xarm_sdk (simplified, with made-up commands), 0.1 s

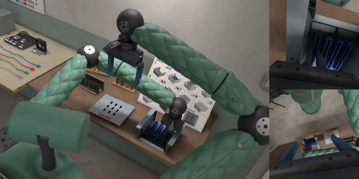R 426 0 483, 0 0 -100, 0 100 0, 110. L 709 -154 23, 0 0 -100, -5 100 0, 14. Base. Camera -243 -410 1034, 70 37 -61, 55 -82 13
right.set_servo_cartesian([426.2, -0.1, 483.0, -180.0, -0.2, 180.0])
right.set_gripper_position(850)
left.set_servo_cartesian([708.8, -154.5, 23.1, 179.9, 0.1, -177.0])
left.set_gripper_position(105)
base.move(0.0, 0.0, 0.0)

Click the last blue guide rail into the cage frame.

right.set_servo_cartesian([426.2, -0.8, 483.5, -180.0, -0.1, 180.0])
left.set_servo_cartesian([709.7, -156.0, 26.8, 179.9, 0.0, -176.8])
left.set_gripper_position(0)
